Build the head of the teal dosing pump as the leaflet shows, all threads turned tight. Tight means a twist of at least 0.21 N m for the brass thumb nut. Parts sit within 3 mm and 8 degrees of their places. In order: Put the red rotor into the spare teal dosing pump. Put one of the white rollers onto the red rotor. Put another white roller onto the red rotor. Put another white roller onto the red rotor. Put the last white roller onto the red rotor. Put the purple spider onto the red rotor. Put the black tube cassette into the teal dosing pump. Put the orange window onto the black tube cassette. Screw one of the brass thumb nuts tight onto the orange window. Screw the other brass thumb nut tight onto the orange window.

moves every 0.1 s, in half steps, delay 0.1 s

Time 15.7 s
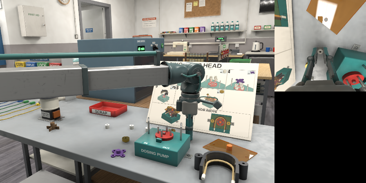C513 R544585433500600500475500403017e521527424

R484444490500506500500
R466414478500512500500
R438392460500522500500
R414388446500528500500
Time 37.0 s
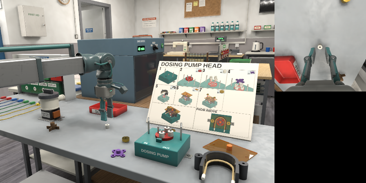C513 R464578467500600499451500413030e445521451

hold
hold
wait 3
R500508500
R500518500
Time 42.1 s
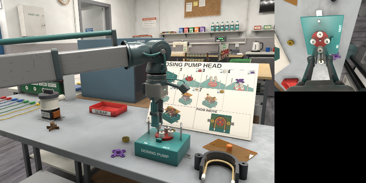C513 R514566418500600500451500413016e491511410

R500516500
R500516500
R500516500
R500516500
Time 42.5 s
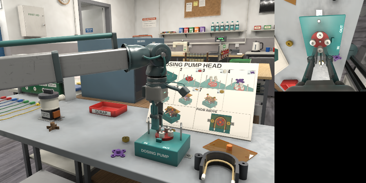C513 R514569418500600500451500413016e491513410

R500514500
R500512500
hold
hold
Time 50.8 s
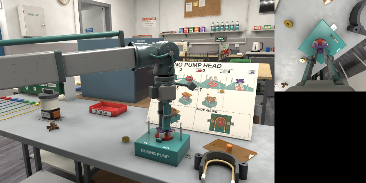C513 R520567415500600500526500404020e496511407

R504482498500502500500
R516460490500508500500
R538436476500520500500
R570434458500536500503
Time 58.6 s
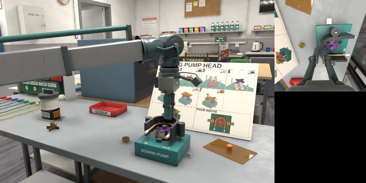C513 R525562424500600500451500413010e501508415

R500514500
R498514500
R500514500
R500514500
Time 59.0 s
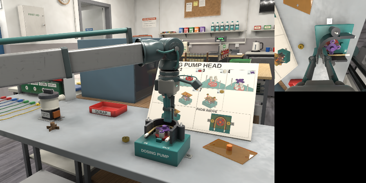C513 R525564424500600500451500413010e501509415

R500512500
hold
hold
hold
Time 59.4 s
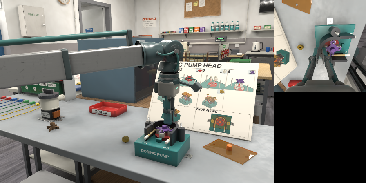C513 R525566424500600500451500413010e501511415

R500504500500502502510
R500502500500502502507
R500492500
R504478500500500500500
R516464496500498500500
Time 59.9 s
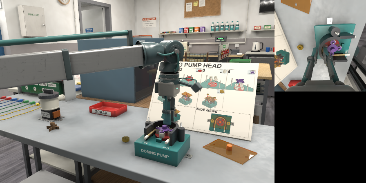C513 R525565424500600500450500413017e501510415

R536462492500496500515
R570470484500494500500
R602484478500492500500
R630498472500490500500
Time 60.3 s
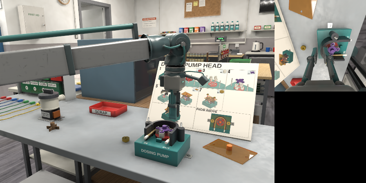C513 R533560422500600500453500412026e510505414

R644510468500488500500
R648534468500488500500
R646558466500488500500
R634580470500490500500
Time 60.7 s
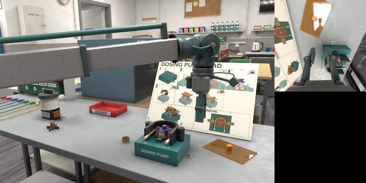C513 R555564417499600500458500409032e532509410

R620588472500490498500
R588576480
R558552486
R530530492
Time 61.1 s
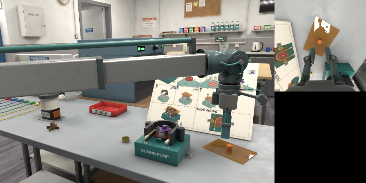C513 R571576413500600500462500407032e547520407

R512512496
hold
hold
hold
hold
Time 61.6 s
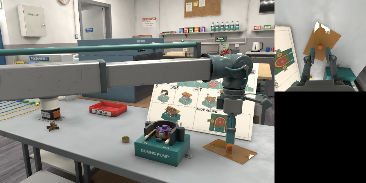C513 R573578412500600500462500407032e549521406

hold
R500508500
R500518500
R500534500
R500544500
R500538500
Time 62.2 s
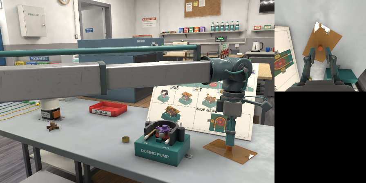C513 R573581412500600500462500407032e549523406

R500526500
R500514500
R500510500500500500468
hold
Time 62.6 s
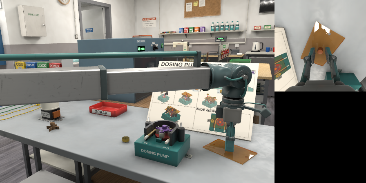C513 R573585412500600500462500407032e549527406

hold
hold
hold
hold
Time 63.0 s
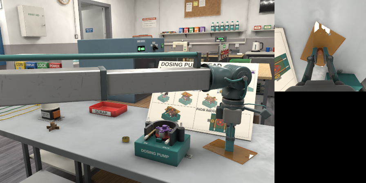C513 R573586412500600500462500407017e549528406

hold
hold
R500498500
R500488500
R500472500
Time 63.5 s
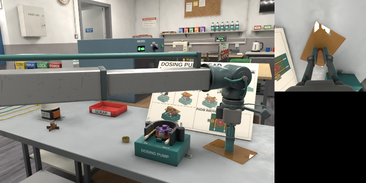C513 R573585412500600500462500407016e549528406

R500438500
R498406500500498500500
R488382500500496500500
R468372500500492500500
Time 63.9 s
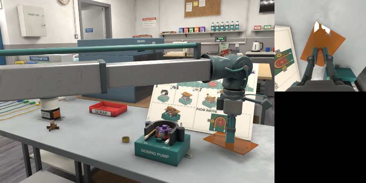C513 R573573412500600500463500407016e548517406

R432376502500486500500
R394392504500478500500
R362424504500472502500
R344456506500468502500
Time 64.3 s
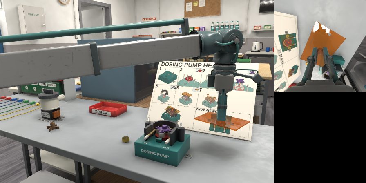C513 R562557413500600500470500404016e540504406

R336482506500466502500
R336494506500466500500
R344500504500468500500
R360504504500470500500
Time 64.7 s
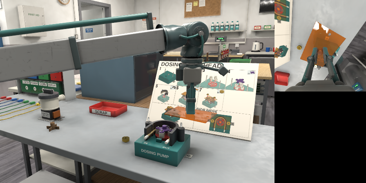C513 R534554414500600500490500400016e510500407

R394514504500478502500
R432520502500486502500
R466518500500492502500
R486512500
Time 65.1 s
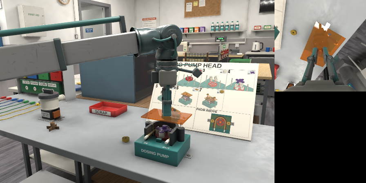C513 R520556415500600500500500400016e497502407

hold
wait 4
R500500500
R498504500
R498508500
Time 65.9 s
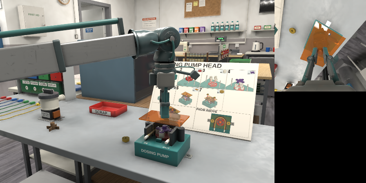C513 R520557415499600500501500400016e496503407

R498512500
R500512500
R500512500
R500512500500500498500
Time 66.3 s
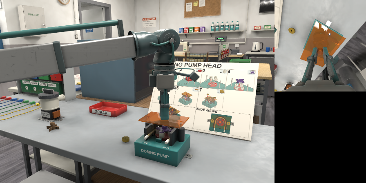C513 R519558415499600500501500400016e496504407

R500514500
R500514500
R500514500
R500514500
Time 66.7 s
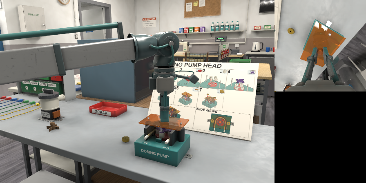C513 R519560415500600500501500400016e496506407

R500514500
R500512500
hold
hold
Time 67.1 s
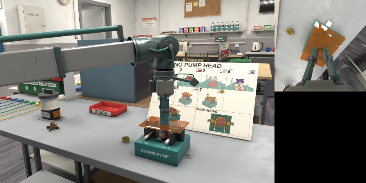C513 R519563415500600500501500400017e496508407

hold
R500502500500500500511
hold
hold
hold
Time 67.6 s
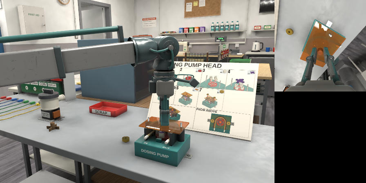C513 R519563415500600500501500400028e496508407

hold
hold
R500492502500500500513
R498478502
R488464506500488500500
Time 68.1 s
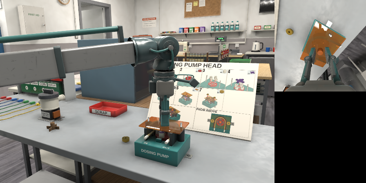C513 R519562415500600500501500400038e496507407

R472454514500470500500
R444458530500438500500
R416470546500406500500
R390488558498378500500
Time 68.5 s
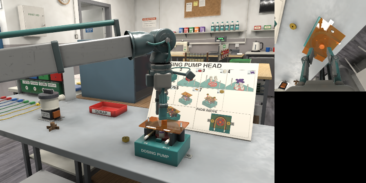C513 R516557417500600500514500401041e492503408

R376506566498362500500
R376534566500360500500
R386566562500370500500
R410596548500396502500
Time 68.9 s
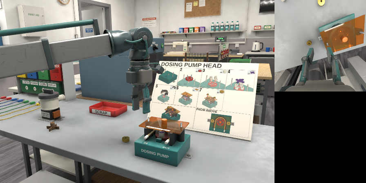C513 R496557428501600500579499439041e471505418

R440614532500430502500
R468608518500460502500
R486582508
R494550504
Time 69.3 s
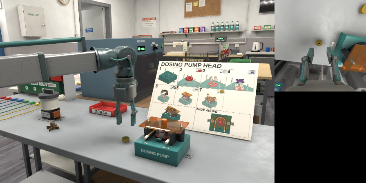C513 R487574433500600500596500474041e464519422

hold
R498510500
hold
hold
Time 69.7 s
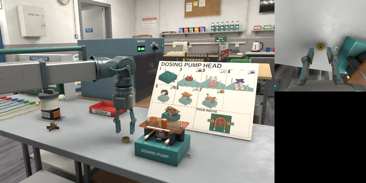C513 R486578433500600500597500475041e464522422

hold
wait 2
R502508500
R502518500
R502532500
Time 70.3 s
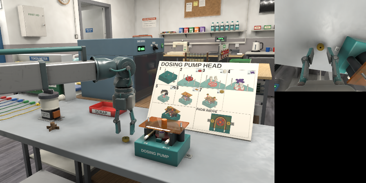C513 R486580433500600500597500475041e464523422

R500540500
R500534500
R500522500
R500512500
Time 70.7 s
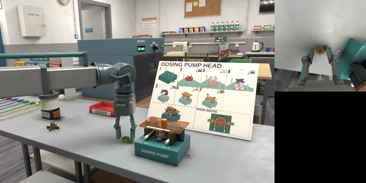C513 R486585433500600500597500475041e464527422

R500508500500500498460
R500506500
hold
hold
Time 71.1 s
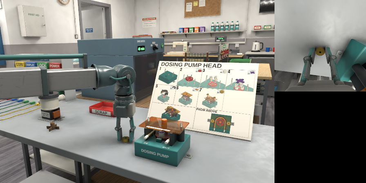C513 R486586433501600500597499475025e464528422

hold
hold
R500500500
R500490500
R500472498
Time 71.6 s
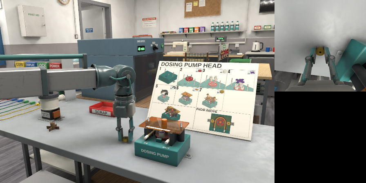C513 R486586433501600500597499475025e464528422

R502438498
R506406496500494500500
R524380488500474500500
R548370474500446502500
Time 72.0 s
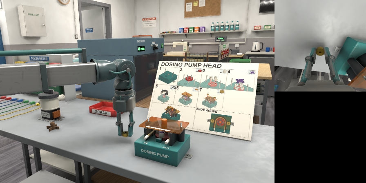C513 R487576433501600500597499477025e465518421

R578376458500414502500
R602392444500386502500
R618424436500368500500
R626456432500358500500
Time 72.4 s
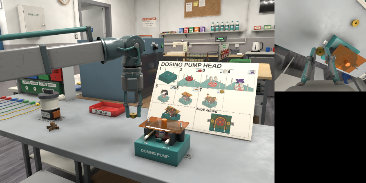C513 R496559428500600500599500513025e474505417

R628480430500354500500
R628494430500354500500
R622500434500362498500
R610506440500374498500
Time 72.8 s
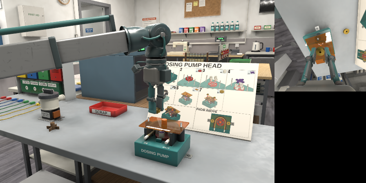C513 R518554416499600500554500584025e497500406

R584516454500404498500
R556522468500436500500
R528520484500466500500
R512512494500484500500
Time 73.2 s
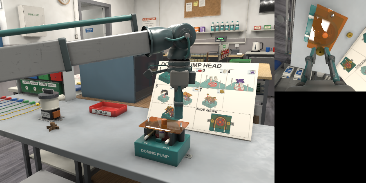C513 R530555409500600500510500600025e507501402

R504504498
hold
hold
hold
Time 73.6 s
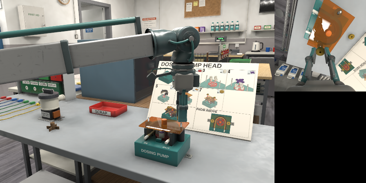C513 R532557408500600500503500600025e508503401

hold
R498502500
R498504500
R498508500
R500512500
R500514500
R500514500
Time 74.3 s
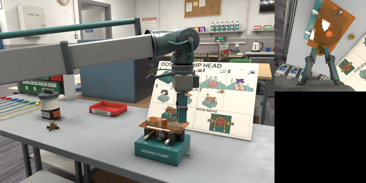C513 R532558408500600500503500600025e508504401

R500514500
R500514500
R500514500
hold
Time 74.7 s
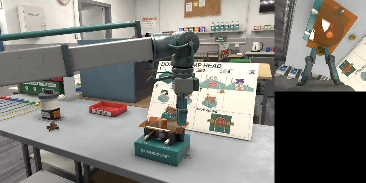C513 R532560408500600500503500600025e508506401

hold
R500502500500550500500
R500502500500598500500
R500502500500640500500
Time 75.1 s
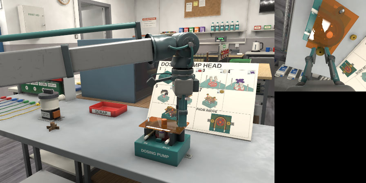C513 R532561408500600500513500599025e508506401

R500502500500658500500
R500502500500664500500
R500502500500664500500
R500502500500666500500
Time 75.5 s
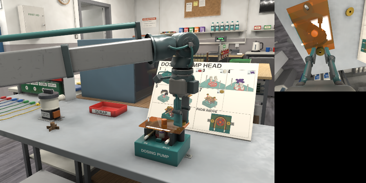C513 R532561408500600500575500566025e508506401

R500502500500666500500
R500502500500666500500
R500502500500666500500
R500502500500666500500
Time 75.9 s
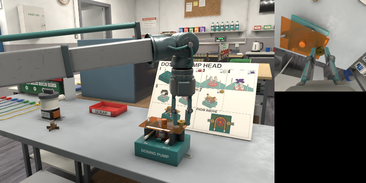C513 R532561408500600500599500484025e508506401

R500502500500666500500
R500502500500666500500
R500502500500666500500
R500502500500666500500
